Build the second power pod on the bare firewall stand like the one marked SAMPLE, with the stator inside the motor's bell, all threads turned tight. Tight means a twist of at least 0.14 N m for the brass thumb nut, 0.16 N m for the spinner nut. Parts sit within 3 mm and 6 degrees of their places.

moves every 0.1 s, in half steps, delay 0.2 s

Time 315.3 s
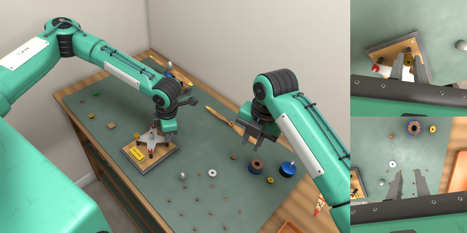C548 R558640352500600500578500437025e584603266 L497672382500600500504500400028e415598423

hold
hold
hold
L498498499500454500500
L498498499500408500500
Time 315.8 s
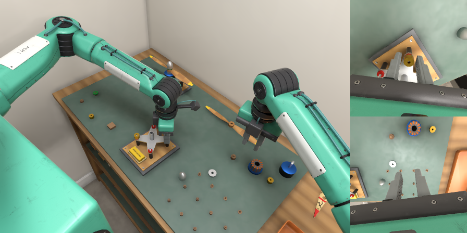C548 R558640352500600500578500437025e584603265 L496672382500600500498500400028e415598423

L498498499500386500500
L498498499501384498500
L496500498501384498500e497508501
L496500498500384500500
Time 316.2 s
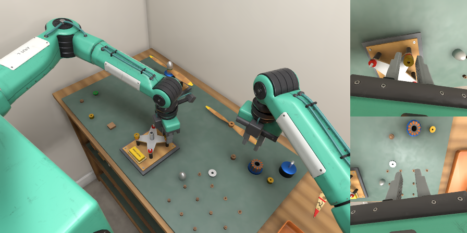C548 R558640352500600500578500437025e584603265 L497672382500600500556500417028e415601423

L498498499500384500500
L498498499500386500500e504508497
L496498500500386500500
L496498500500384500500
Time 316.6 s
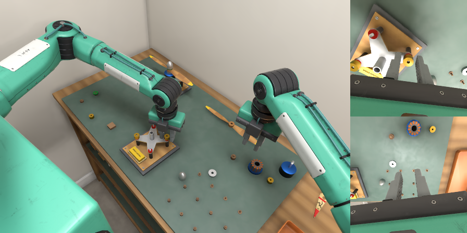C548 R558640352500600500578500437025e584603265 L497672382501600500599499486028e414602423

L496502498500384500500e500512500
L500498500500384500500
L498498499500386500500
L498496499500384500500e501512498
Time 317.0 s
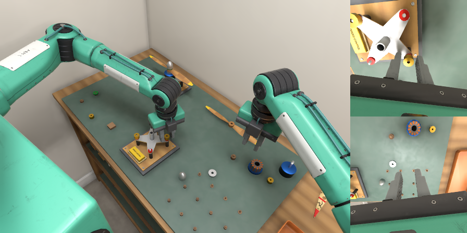C548 R557640352500600500578500437025e584604265 L496672382500600500578500563028e414604423

L496498498500384500500
L496498498500384500500e501512498
L496500498500386500500
L498500499500386500500e501512498
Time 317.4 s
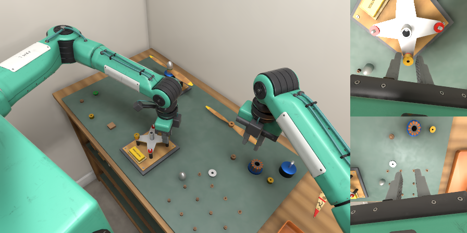C548 R557640352500600500578500437025e584603265 L496672382500600500506500600028e414606423

L498500499500384500500
L498498499501384498500
L498498499501386498500e498514499
L496498500500386500500
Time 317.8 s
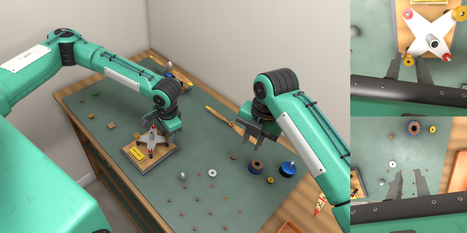C548 R558640352500600500578500437025e584603265 L496672382500600500431500572028e413609423

L498498499500384500500e501512498
L498498499500384500500
L498498499500386500500e501510498
L496500498500392500471
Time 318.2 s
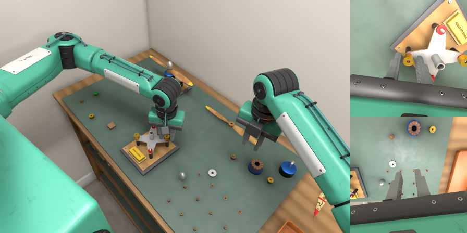C548 R558640352500600500578500437025e584603265 L496672382500600500400500498028e413612423

L498498499501430498500
hold
L498498499500496500500
hold
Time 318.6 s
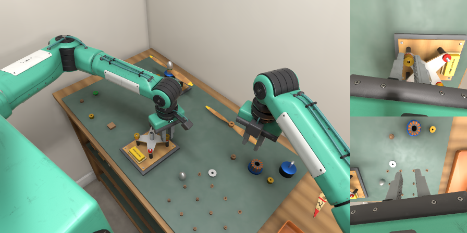C548 R557640352500600500578500437025e584603265 L496672382500600500419500441019e413613422

hold
L498498499500546500500
L498498499500592500500
L498498499500614500500e501484503
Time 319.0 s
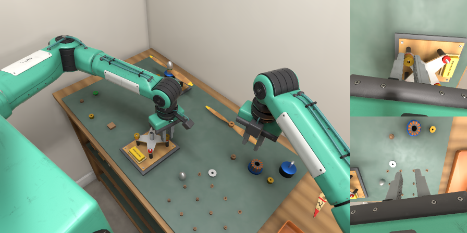C548 R557640352500600500578500437025e584603265 L496672382500600500414500450019e413613422

L498498499500614500500
L497498501500614500500
L497498501500616500500e502488501
L497498501500616500500
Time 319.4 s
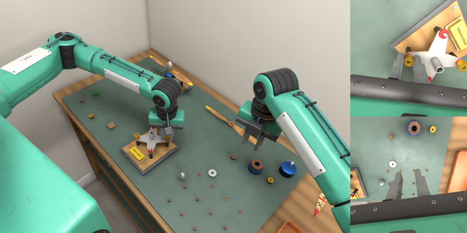C548 R558640352500600500578500437025e584603265 L496672382500600500404500529019e413610423

L498498499500614500500e504482502
L498498499500614500500
L498498499500616500500
L497498501500616500500
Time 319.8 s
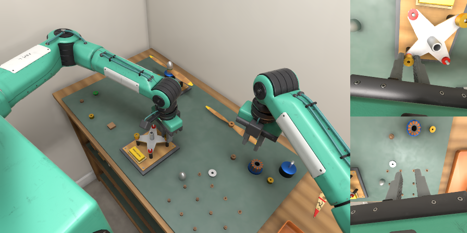C548 R557640352500600500578500437025e584603265 L496672382500600500456500590019e414607423

L497498501500616500500e502486501
L497498501500616500500
L497498501500614500500
L497498501500614500500
